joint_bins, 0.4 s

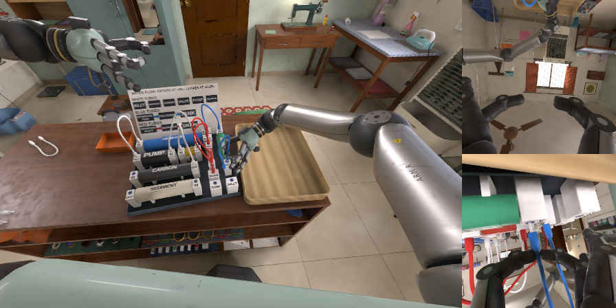R joints 85 11 -119 53 -21 74 -37, 553 70 945, -53 74 -43, -84 -53 12, 3, tips 0 -12 129, 23 77 145, 0 8 131, -23 77 145. L joints 104 82 -88 106 -23 54 -2, 535 241 1314, 22 -96 -17, 97 23 -1, 42, tips 0 31 129, 23 -102 129, 0 -29 130, -23 -102 129. Torso joints 754. Base. Head 6 50. Camera 132 10 1475, 63 6 -77, 10 -100 0

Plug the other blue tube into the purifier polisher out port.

143 123 117 139 115 109 136 0 128 128 128 128 128 128 128 128 128 128 128 128 128 128 128 128 128 128 128 85 128 128 128 128 128 128 128 128 128 128 128 128 128 128 128 128 128 128
